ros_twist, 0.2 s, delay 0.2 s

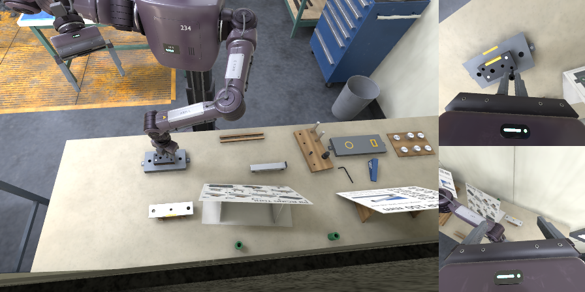R 451 -130 1477, 57 49 -65, 69 -72 6, 110. L 413 -43 971, 0 1 -100, 28 96 1, 12. Base. Camera 836 254 1922, -47 -6 -88, -16 99 2

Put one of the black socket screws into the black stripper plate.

right_twist: {linear: {x: 0.000, y: 0.000, z: 0.000}, angular: {x: 0.00, y: 0.00, z: 0.00}}
right_gripper: {position: 0.110}
left_twist: {linear: {x: 0.000, y: 0.001, z: -0.006}, angular: {x: 0.00, y: 0.00, z: 0.00}}
left_gripper: {position: 0.000}
cmd_vel: {linear: {x: 0.000, y: 0.000}, angular: {z: 0.00}}
